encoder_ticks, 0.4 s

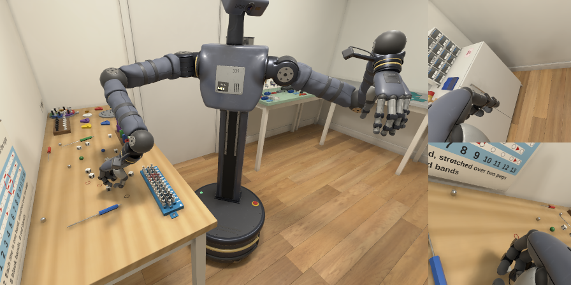R joints 84 35 -111 86 59 -97 146, 562 -308 42, 6 -8 -100, 3 -100 8, 0, tips 18 36 106, 19 57 108, 6 43 74, -10 40 66, -21 39 59. L joints -7 71 48 121 79 -99 16, 390 459 320, 0 0 -100, -100 0 0, 96, tips 15 12 123, 21 -106 124, 4 -106 125, -13 -107 122, -28 -104 102. Torso joints 657. Base. Camera 1032 164 530, -86 -21 -47, -25 97 3
3002,2450,780,3030,2721,943,3714,0,18,36,106,19,57,108,6,43,74,-10,40,66,-21,39,59,1965,2850,2592,3426,2948,926,2232,96,15,12,123,21,-106,124,4,-106,125,-13,-107,122,-28,-104,102,657,0,0,2048

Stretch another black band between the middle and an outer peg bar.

3015,2545,743,3186,2648,976,3656,0,18,37,106,19,58,108,6,43,75,-10,40,66,-21,39,59,1965,2850,2592,3426,2948,926,2232,96,15,12,123,21,-106,124,4,-106,125,-13,-107,122,-28,-104,102,657,0,0,2048
